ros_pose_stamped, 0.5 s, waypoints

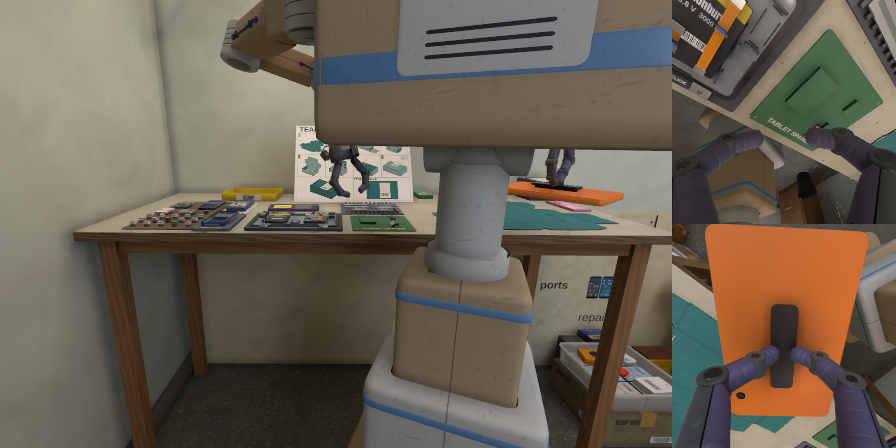R 333 -165 939, 0 0 -100, -87 50 0, 10, tips 0 -13 144, 0 14 145. L 276 286 879, -1 -29 -96, 92 -38 11, 37, tips 0 27 130, 0 -26 131. Base. Camera -552 -9 1029, 89 38 -25, 39 -92 1
right_pose: {position: {x: 0.3328, y: -0.1650, z: 0.9388}, orientation: {x: -0.500, y: 0.866, z: -0.001, w: 0.001}}
right_gripper: {position: 0.0099}
right_thumb: {thumb_x: 0.0000, thumb_y: -0.0127, thumb_z: 0.1436}
right_index: {index_x: 0.0000, index_y: 0.0138, index_z: 0.1449}
left_pose: {position: {x: 0.2761, y: 0.2865, z: 0.8795}, orientation: {x: 0.825, y: 0.545, z: -0.084, w: 0.121}}
left_gripper: {position: 0.0368}
left_thumb: {thumb_x: 0.0000, thumb_y: 0.0273, thumb_z: 0.1298}
left_index: {index_x: 0.0000, index_y: -0.0261, index_z: 0.1307}
base: {forward: 0.0000, left: 0.0000, turn_left: 0.000}

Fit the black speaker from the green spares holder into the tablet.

right_pose: {position: {x: 0.3327, y: -0.1649, z: 0.9390}, orientation: {x: -0.500, y: 0.866, z: -0.001, w: 0.002}}
right_gripper: {position: 0.0000}
right_thumb: {thumb_x: 0.0000, thumb_y: 0.0229, thumb_z: 0.1188}
right_index: {index_x: 0.0000, index_y: -0.0348, index_z: 0.1032}
left_pose: {position: {x: 0.2910, y: 0.2147, z: 0.8678}, orientation: {x: 0.623, y: 0.745, z: -0.134, w: 0.197}}
left_gripper: {position: 0.0367}
left_thumb: {thumb_x: 0.0000, thumb_y: 0.0272, thumb_z: 0.1298}
left_index: {index_x: 0.0000, index_y: -0.0262, index_z: 0.1306}
base: {forward: 0.0001, left: -0.0001, turn_left: 0.000}
